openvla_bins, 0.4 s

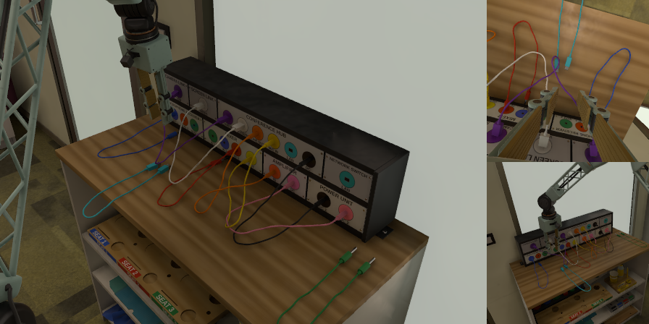R -246 -144 1395, 8 78 62, -76 -35 55, 44. Base. Camera 817, 0 -83 -56

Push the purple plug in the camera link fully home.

127 62 157 128 141 137 63 128 128 128
